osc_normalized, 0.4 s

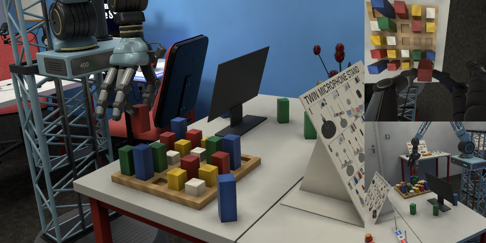R 585 -181 1010, 6 -6 -100, 5 -100 6, 29, tips 0 -28 175, 30 103 172, 0 24 177, -30 103 172. Camera 1394 -862 1302, -66 68 -31, 73 67 -7

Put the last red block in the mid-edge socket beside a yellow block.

[0.414, -0.069, -0.325, -0.040, -0.064, 0.022, 0.81, 0.000, 0.000, 0.000, 0.000, -0.024, 0.007, 0.000, 0.000, 0.000, 0.000, -0.024, 0.007]
